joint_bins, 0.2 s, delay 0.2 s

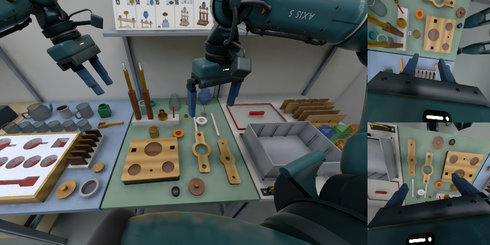R joints 127 57 -101 120 -63 97 -117, 353 -222 1056, 0 0 -100, 0 100 0, 110. L joints 106 13 -86 54 -64 99 -68, 541 38 1079, -13 -28 -95, -91 41 1, 50. Torso joints 335. Base. Head -23 42. Camera 106 -33 1269, 68 -29 -67, -39 -92 0

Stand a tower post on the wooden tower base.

128 128 128 128 128 128 128 255 127 130 129 128 128 114 153 116 128 128 128 128 128 128
